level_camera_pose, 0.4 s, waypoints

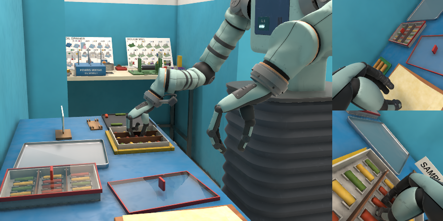R -85 349 1179, 0 100 0, -97 0 -26, 3, tips 13 27 104, 13 50 105, 5 36 61. L 118 203 646, 0 100 0, 100 0 9, 22, tips 13 -22 105, 17 -56 106, 3 -57 105. Base. Camera 1166, 0 22 98, 100 -2 0
R479587545500600500403500474003t500500500i500500500m500500500 L530551411500600500600500509022t500500500i500500500m500500500 B500500500

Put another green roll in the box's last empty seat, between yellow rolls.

R479585545500600500403500474007t500498500i499504500m501500501
